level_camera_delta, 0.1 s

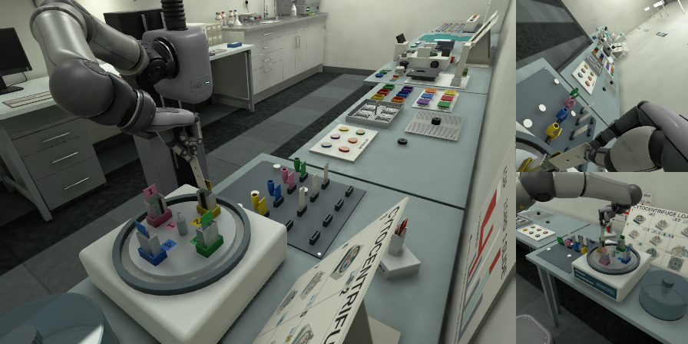R -135 245 469, 19 97 12, 69 -22 68, 0, tips 13 35 104, 14 44 105, 6 38 53, -9 35 47. Base. Camera 489, -3 52 85, 100 5 0

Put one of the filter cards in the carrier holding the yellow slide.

R508498503494500513500t501509497i502491497m500500500r500500500
